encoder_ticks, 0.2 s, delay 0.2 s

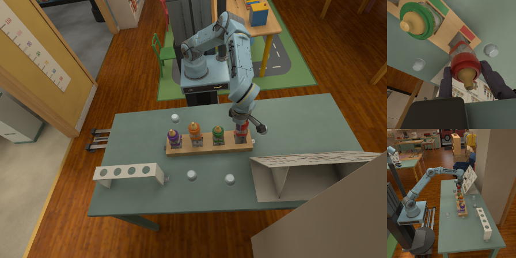R joints -37 49 -44 64 5 93 99, 660 183 164, 0 0 -100, -78 63 0, 48. Torso joints 497. Base. Camera 1086 75 806, -56 -10 -82, 2 99 -13
1623,2610,1545,2778,2103,3108,3169,48,497,0,0,2048

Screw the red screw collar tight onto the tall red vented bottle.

1531,2644,1352,2861,2228,3141,3644,43,496,0,0,2048
